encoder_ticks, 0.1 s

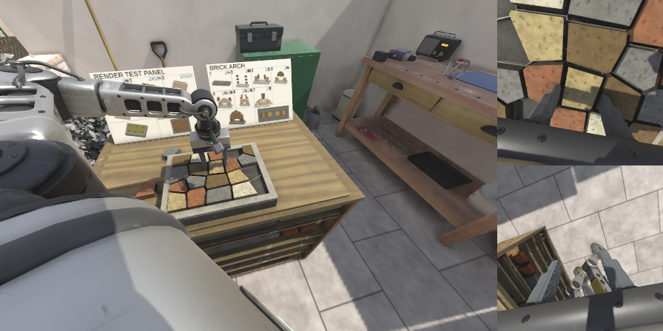R joints 93 86 -85 117 -86 97 -102, 345 -383 208, 0 0 -100, -72 -70 1, 58. L joints 84 83 -100 116 -98 76 84, 348 375 88, 0 1 -100, -76 65 0, 57. Torso joints 443. Base. Head 37 47. Camera 104 48 496, 54 41 -73, 60 -80 0
3103,3021,1082,3384,1066,3154,885,58,3005,2991,911,3371,931,2916,3003,57,443,0,0,2048,2470,2583

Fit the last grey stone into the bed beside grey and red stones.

3103,3021,1083,3384,1066,3154,885,58,3017,3002,924,3374,944,2936,3004,73,443,0,0,2048,2470,2583
